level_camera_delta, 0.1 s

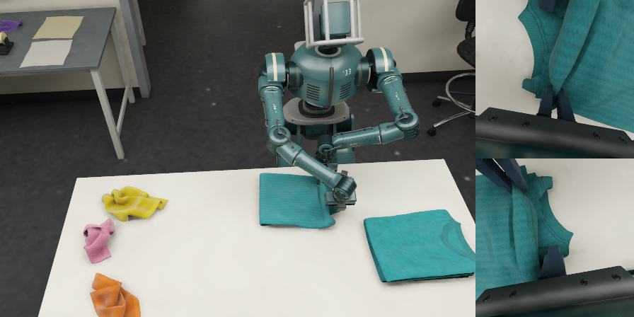R 329 1460 1161, -2 94 35, 100 1 3, 0. L 285 1453 1290, -1 100 0, -100 -1 -3, 10. Base. Camera 2281, -3 71 70, 100 4 0

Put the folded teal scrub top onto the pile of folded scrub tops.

R500503500 L500501500500500500496 B500500500
